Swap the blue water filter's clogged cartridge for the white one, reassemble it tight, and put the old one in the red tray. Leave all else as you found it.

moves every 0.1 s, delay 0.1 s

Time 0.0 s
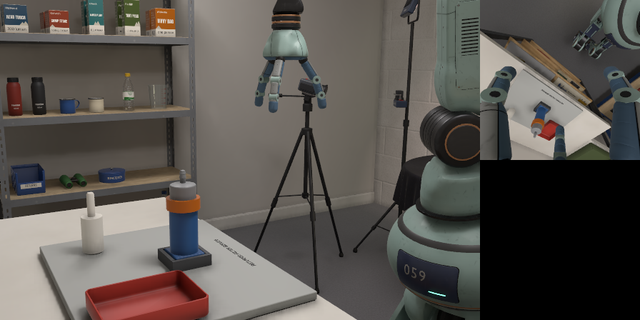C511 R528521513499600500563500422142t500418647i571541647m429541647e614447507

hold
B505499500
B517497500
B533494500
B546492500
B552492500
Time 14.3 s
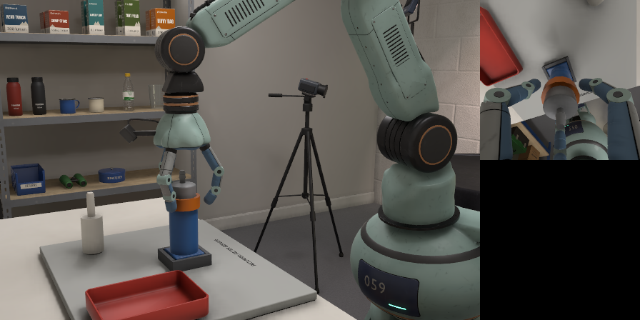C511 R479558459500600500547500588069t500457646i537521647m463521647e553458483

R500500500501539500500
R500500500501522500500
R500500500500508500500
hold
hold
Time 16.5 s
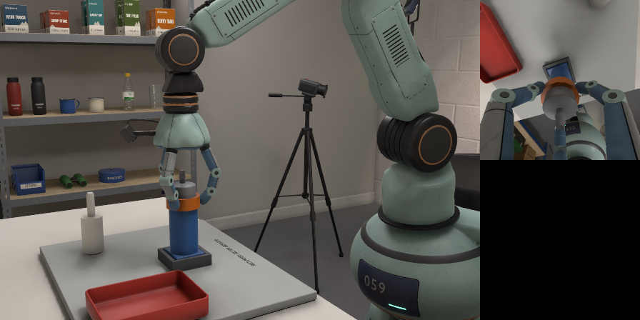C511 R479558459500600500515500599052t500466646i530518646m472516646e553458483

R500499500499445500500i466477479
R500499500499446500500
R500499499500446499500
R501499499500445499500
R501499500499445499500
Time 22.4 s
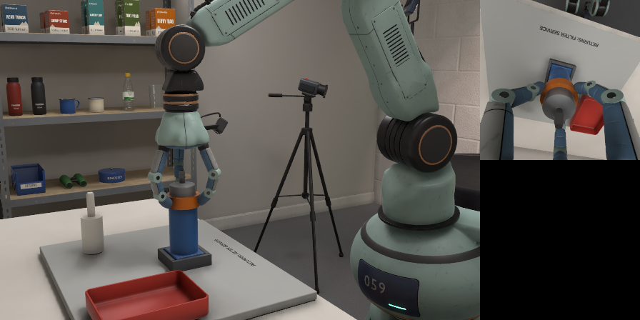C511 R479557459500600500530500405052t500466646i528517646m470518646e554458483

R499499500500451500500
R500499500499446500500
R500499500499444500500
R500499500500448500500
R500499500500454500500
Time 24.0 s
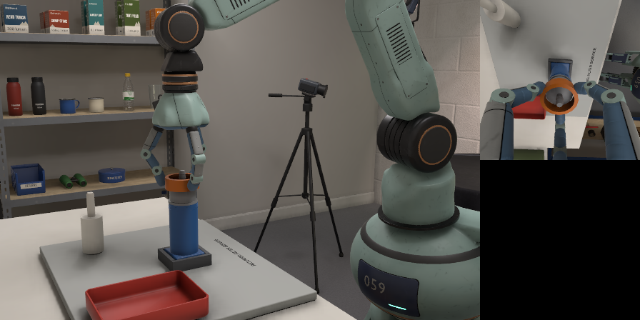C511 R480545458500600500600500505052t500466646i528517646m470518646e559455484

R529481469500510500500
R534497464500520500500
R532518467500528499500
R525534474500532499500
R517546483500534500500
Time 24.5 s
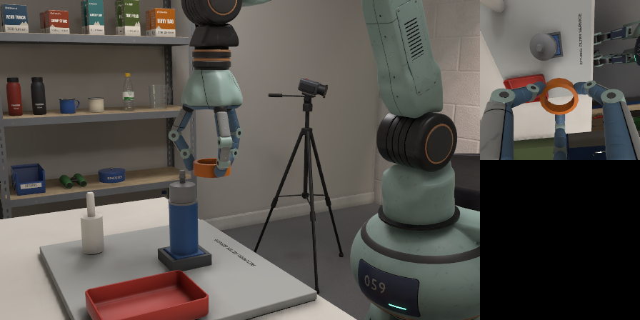C511 R494542443499600500598501479052t500466646i528517646m470518646e566452483

R511552490500536500500
R506554494499535500500
R503553497499532500500
R502549499500527500500
R501544500500521500500
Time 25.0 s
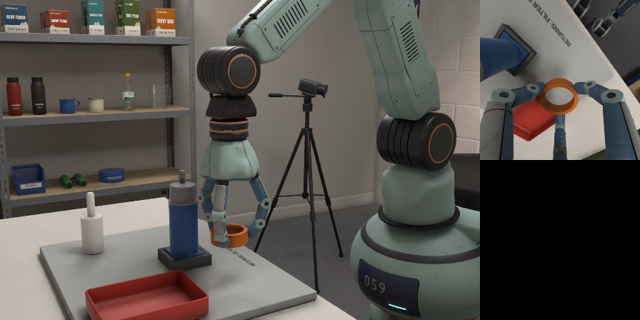C511 R500569438500600500567500425052t500466646i528517646m470518646e559457476

R500531500500511501500
R500519500
R501509500
hold
hold
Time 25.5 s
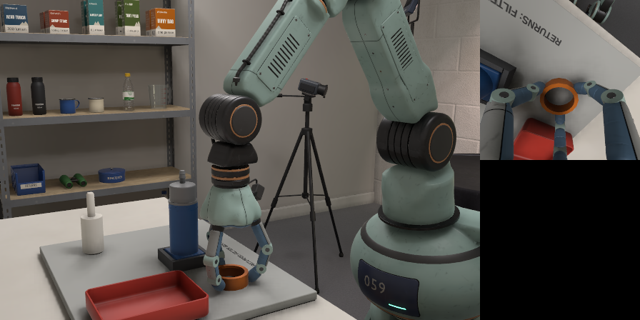C511 R500584437500600500551500414052t500466646i528517646m470518646e552462472

R500500500t500516495i482488492m520487492
Rt500501500i500500501m501500500
R500499500t500498500i502501500m498501500
R500497500t500496500i503502500m497502500
R500486500t500492500i508504500m494503500
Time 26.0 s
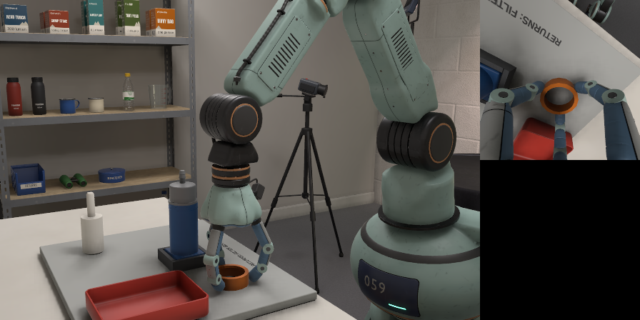C511 R500584437500600500551500414057t500463646i530518646m467519647e553462472

R500472500t500492500i509505500m494503500
R499459501t500495500i506503500m496502500
R498451501
R497448502
R496448504
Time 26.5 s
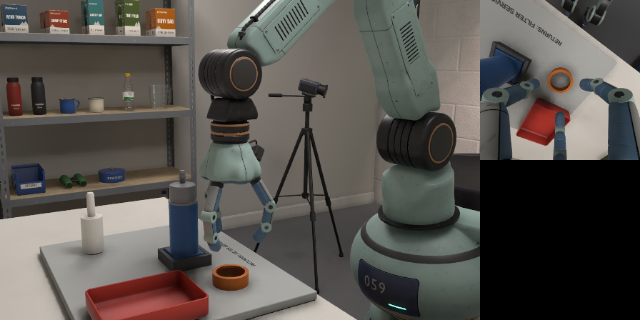C511 R499562438499600500551500414072t500456646i538522646m462522646e562455479

R493448507
R489451511
R481458518
R474467526
R469483532
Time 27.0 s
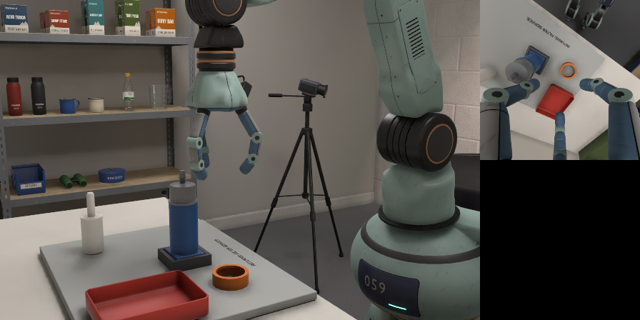C511 R491537446500600500551500414072t500456646i538522646m462522646e566452484

R467496534
R471506529
R480510520500500500500
R490508510
hold
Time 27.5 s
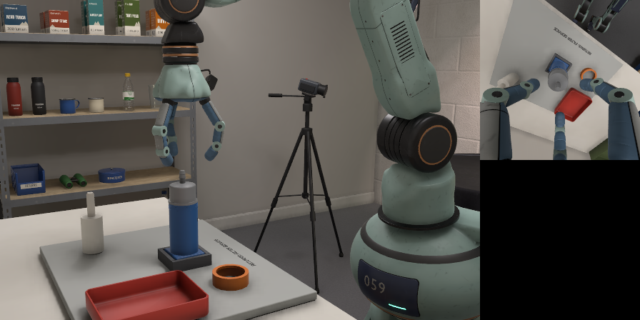C511 R479539459500600500551499414072t500456646i538522646m462522646e559455485

R500500500
hold
R500502500t500504500i496498500m504498500
R500511500
R500520500t500504500
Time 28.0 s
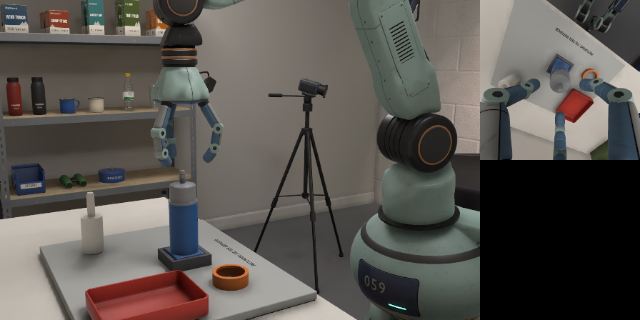C511 R479540459500600500551500414069t500457646i536521646m463521646e559455485

R501526499t500503500i496498499m504497499
R500528499t500509498i488493497m512493497
R500523500t500502500i497498500m503498500
R500515501t500499501i503501501m497502501
R500507500
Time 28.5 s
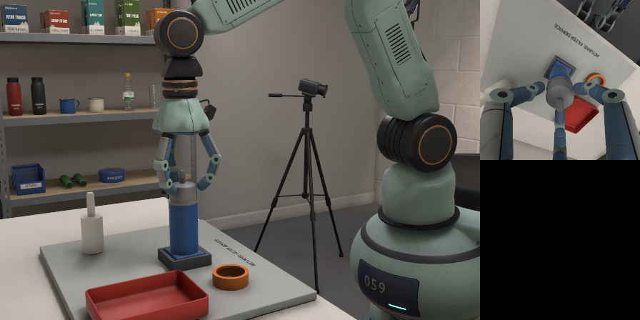C511 R479553459500600500551500414054t500463646i530517646m470517646e555457483

hold
hold
hold
Rt500505500i496498500m504498500
hold
Rt500505500m504498500
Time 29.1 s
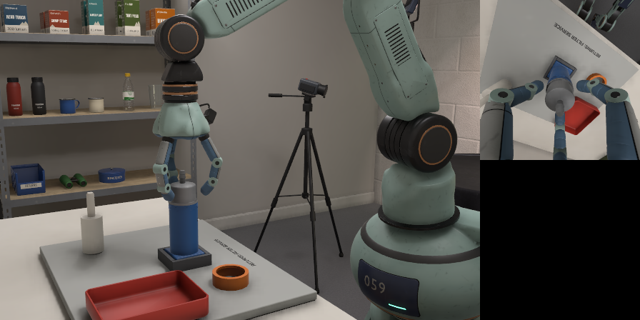C511 R479553459500600500551500414058t500464647i532518646m468519647e555457483

Rt500505500i496498500m504498500
Rt500505500m504498500
Rt500505500i496498500m504497500
Rt500505500i497498500m504497500
Rt500505500i497498500m504497500
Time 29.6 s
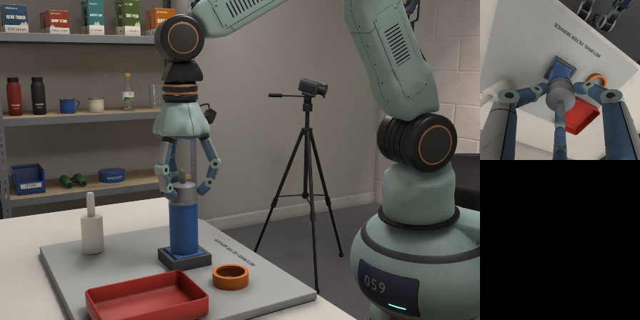C511 R479553459500600500551500414045t500471647i527515646m473516647e555457483

Rt500500499i496498500m499500500
Rt500504498i496498499m505497498
Rt500511496i488493496m513492495
Rt500517494i482489492m521488491
R500499500t500517493i481489490m521488490
R500494500
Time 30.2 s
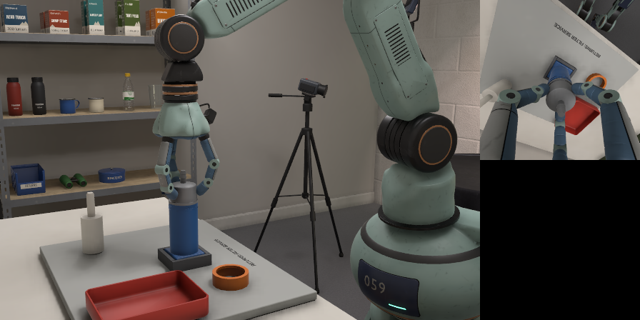C511 R479553459500600500551500414040t500473646i525514646m475515646e555457483

R500487500i481489491
R500481500t500516494
R500479500
R500486500
hold
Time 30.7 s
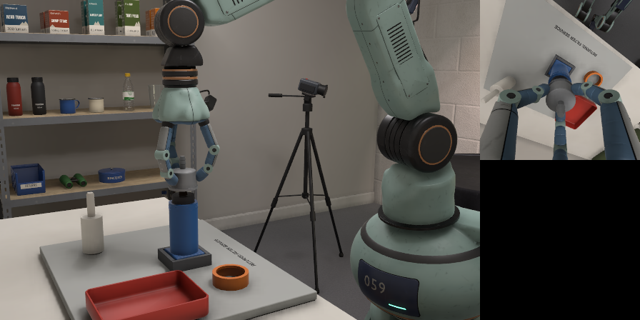C511 R479546459500600500551500414040t500474646i524514646m475515646e557456484

hold
R500500500
R501500502i481490492m519487491
R504499514
R507498527
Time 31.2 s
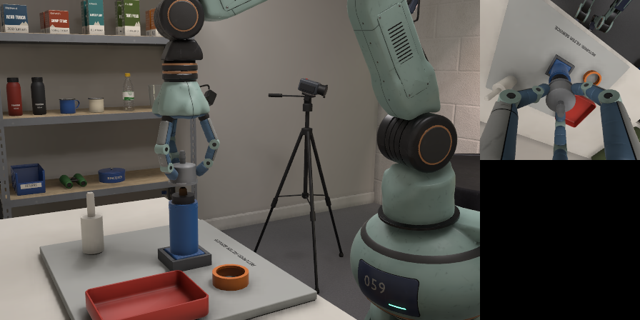C511 R479545459500600500551500414040t500473646i524514646m475515646e557456484

R511498539
R513501545
R513511544
R511523538
R507535527
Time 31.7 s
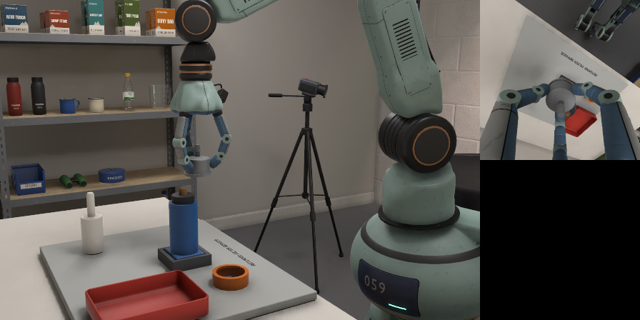C511 R485546479500600499551500414040t500473646i524514646m475514646e564452490

R505543517
R503548509
R502547505
R501543502
R501536500
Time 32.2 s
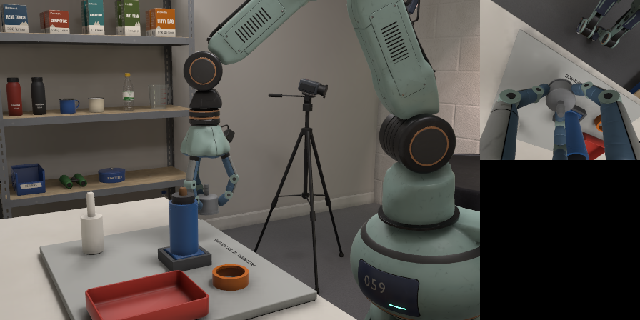C511 R487569488500600500551500414040t500473646i524514646m475514646e556455490

R501526500
R500516500
R500507500
R500502500
hold
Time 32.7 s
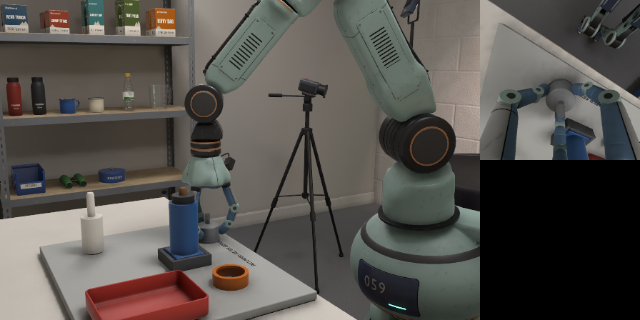C511 R487582488500600500551500414040t500473646i524514646m475514646e549459489

Ri482488492
Rt500512495i486491494m515490493
Rt500504499i495497499m505497499
R500500500t500499500i501501500m499500500
R500499500t500497500i503502500m497502500
R500497500t500495500i504503500m496502500
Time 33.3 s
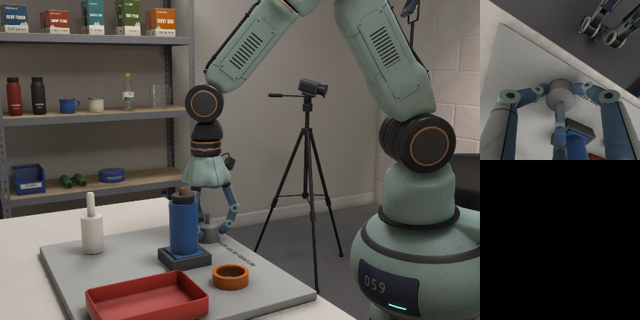C511 R487582488500600500551500414043t500472646i526515646m474515647e549459489

R500485500t500489500i509505500m491505500
R500471500i507504500m494504500
R500458499t500494500m496502500
R499450497
R497447492
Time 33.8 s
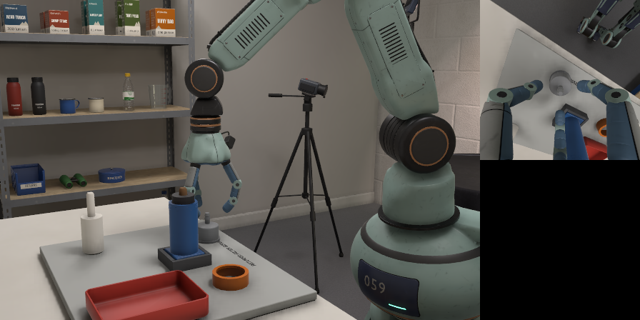C511 R487565488499600500551500414062t500461647i534520646m466519647e559454490

R495449486
R492457474
R489468463
R487483454i500500501
R486496452
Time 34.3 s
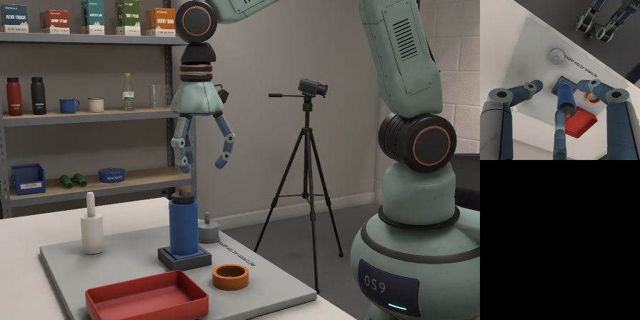C511 R483545475500600500551500414062t500461647i534520646m466519647e564452489

R488506459
R492511471
R496508485
hold
hold
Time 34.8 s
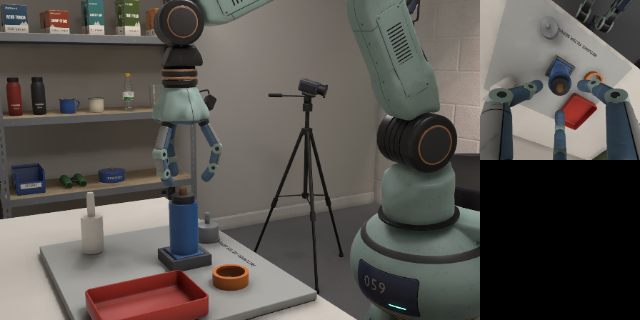C511 R479547459500600500551500414062t500461647i534520647m466519647e557456484

hold
R500510500t500501500i499499500
R500519500t500505499i493496498m506497499
R500520500t500503500i497498500m503499500
R501515500t500506499i492495498m508495498
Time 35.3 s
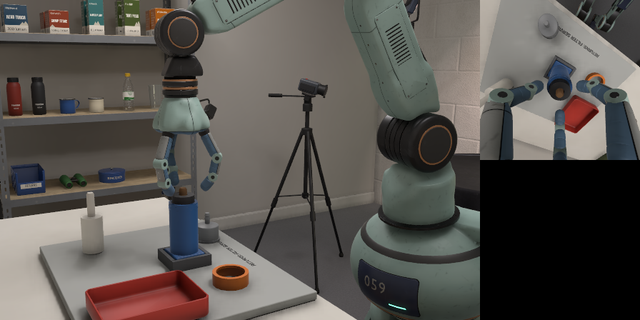C511 R479553459500600500551500414057t500463646i531518646m469518646e555457483

R501508500t500499500i500500501m500500501
Rt500500501i501501500
Rm497502501
Ri502501500
Rt500506500i496498500m505497500
Ri496498501m505497500
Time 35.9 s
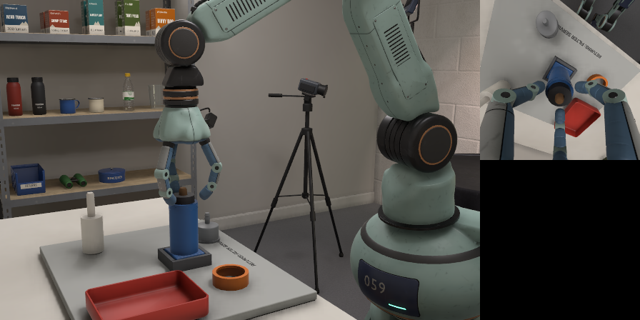C511 R479555459500600500551500414054t500465647i530518646m469518647e554457483

Rt500506499i496498500
Rt500506500i496497500m505497500
Rt500505500i495497500m505497500
Rt500505500
Rt500501500i496497500m501500500
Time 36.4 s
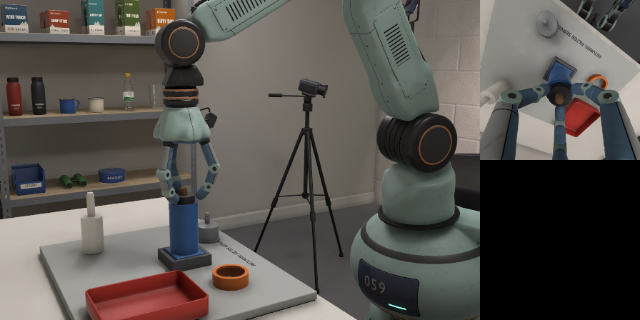C511 R479555459500600500551500414038t500474647i524514647m477514647e554457483

Ri495497500
Rt500506498i494496497m507496497
Rt500510496i490494495m513492494
R500499500t500511496i489494495m514492494
R500493500
R500488500
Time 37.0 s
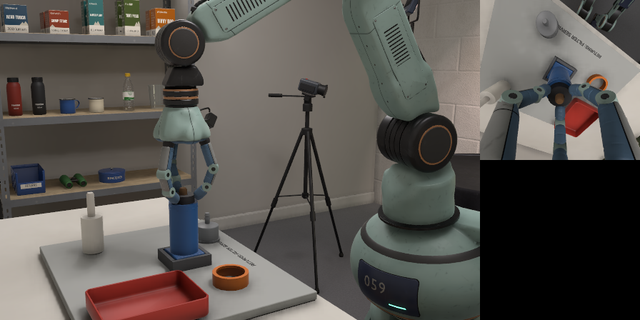C511 R479555459500600500551500414034t500475647i521512646m478513646e554457483

R500491500m512492495
hold
hold
hold
R500486500
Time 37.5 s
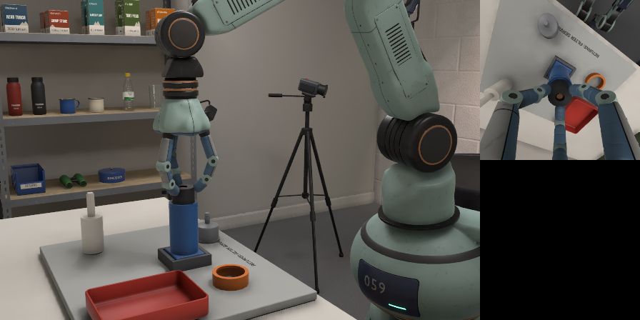C511 R479552459500600500551500414034t500475647i521513646m478513646e555457483

R498473502
R491472514
R482481526
R475491535t500511496i489493495m513492495
R473500539t500512495i488492494m515491494
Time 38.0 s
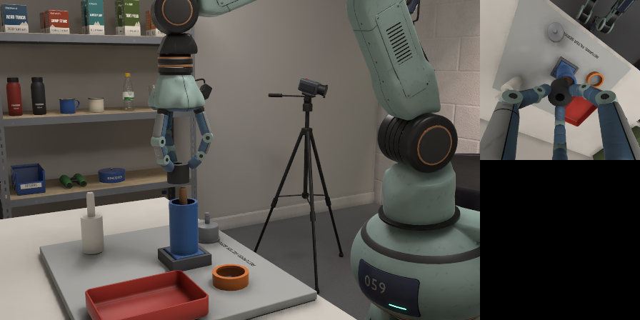C511 R475542465500600500551500414034t500475647i521513646m478513646e556456485

R476513536t500510496i490493495m512492495
R480526530t500511496i489492495m514491494
R485538521t500512495i487491494m515490493
R491545513t500511496i489492495m514491494
R496548507t500512495i487491494m515490493
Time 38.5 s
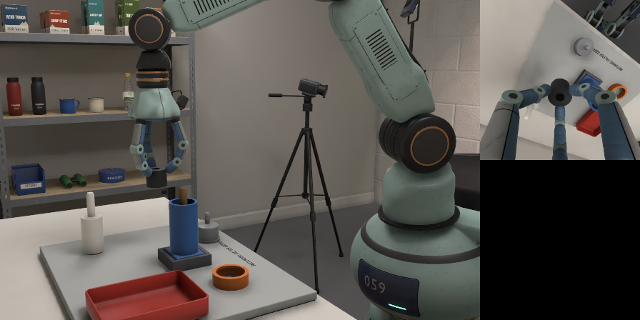C511 R463551482500600500551499414034t500475646i521513646m478513647e545461489

R498547504t500514495i485491493m517489492
R499542501
R500535500
R501525500i486490493
R501516500t500512495i488491494m515490493
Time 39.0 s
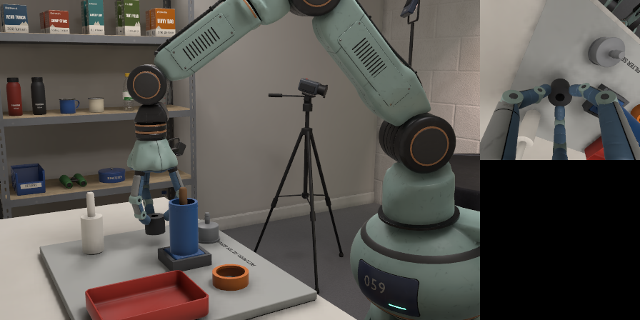C511 R462576484500600500551500414034t500476647i521513646m478512646e535469488

R501508500t500510496i491493496m512492495
hold
Rt500511496i489492495m514491494
Rt500512495i487491494m515491493
Rt500510496i490493495m512492495
Rt500503499i496497499m504497499
R499500500t500499500i501501500m499500500
Rt500497500i503502500m497502500
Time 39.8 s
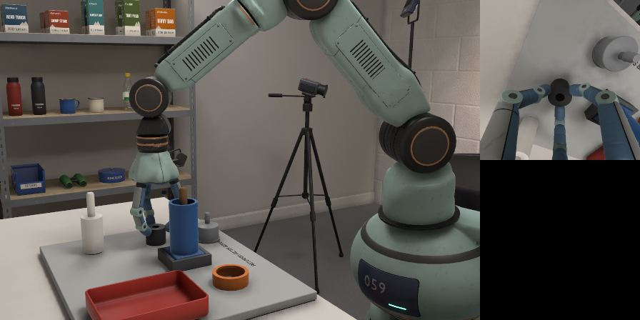C511 R462578484500600500551500414036t500474647i522513646m477513647e535469488

R500498500t500495500i504502500m496503500
R500486500t500489500i509505500m491505500
R500472500t500492500i507504500m494504500
R500459500
R501451498
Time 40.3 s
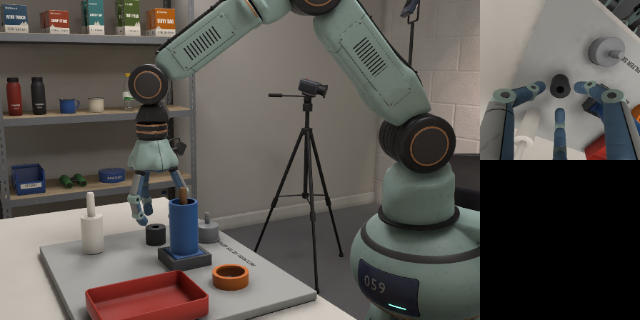C511 R462570484500600500551500414054t500465647i530518646m470517647e537467488

R505450493i501500500
R509452487
R515460477
R521471468
R526485461
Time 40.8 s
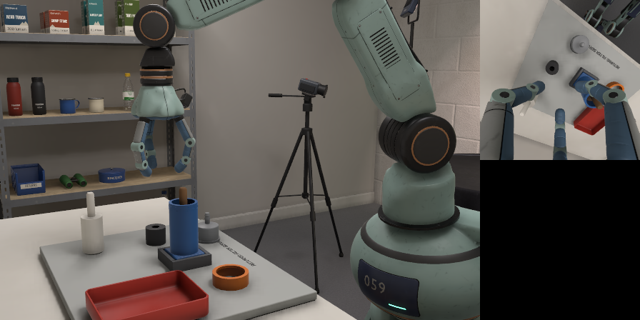C511 R467546476499600500551500414055t500464647i531518646m469518647e548459488

R527496460
R523505467
R516510477
R509508488
hold
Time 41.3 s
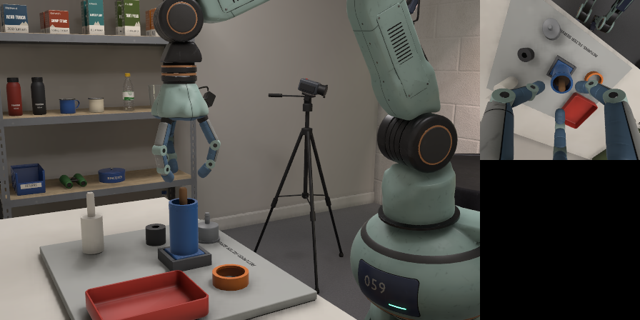C511 R479546459500600500551500414055t500464647i531518646m469518647e557456484

hold
hold
R500510500t500512500i490494500m510494500
R500520499
R500521499i490494500m509494500
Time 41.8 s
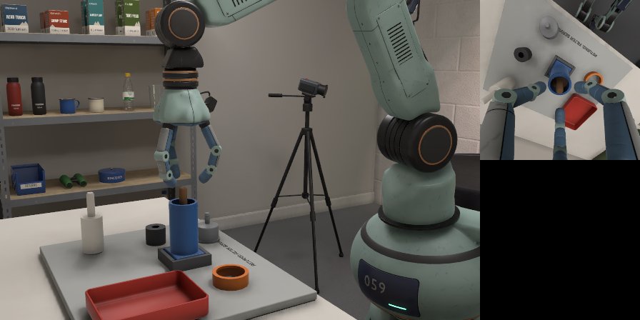C511 R479549459500600500551500414046t500470647i527516647m473516647e557456484

R500516500t500504498i495497498m506497498
R500508501t500502500i498499500m502499500
R500503500t500505499i495497498m506497498
Rt500509497i490494496m510494496
R500500500t500499500i501501500m499500500
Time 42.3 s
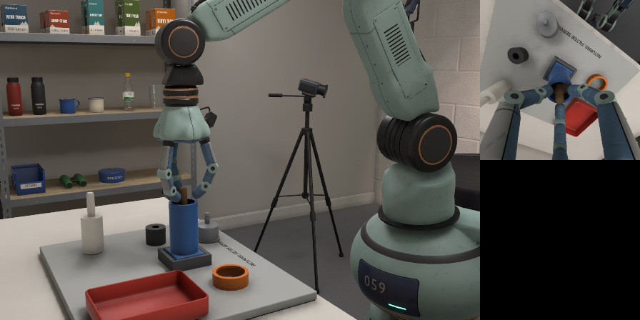C511 R479555459500600500551500414022t500481645i516510645m484509645e554457483

Rt500502502i500500502m501499502
Rt500500502i501501503
Rt500503501
Rt500505500i496498500m504498500
Rt500505500i496497500m505497500
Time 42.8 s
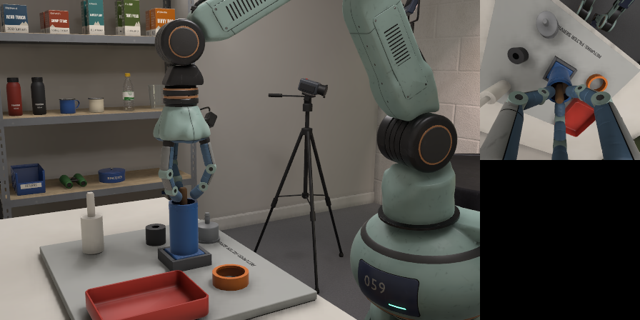C511 R479555459500600500551500414019t500483647i515509647m485508647e554457483

Rt500505500i496497500
Rt500505500i496497500m505497500
Rt500500499i496498500m501500500
Rt500503498i497498498m504498497
Rt500508496i491495495m510494494
Rt500513494i486492491m516491490
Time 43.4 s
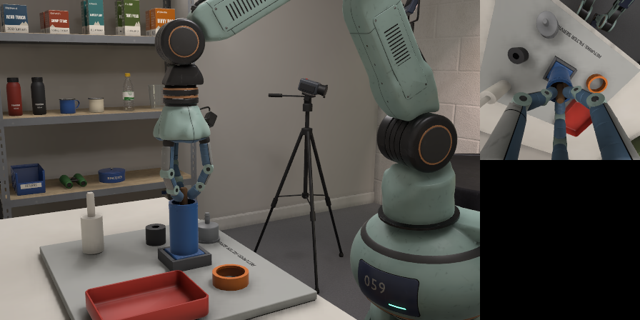C511 R479555459500600500551500414011t500487646i512506647m488507647e554457483

Rt500510495i489494493m512493493
R500499500t500508496
R500493500
R500484500i489494494
R500475500
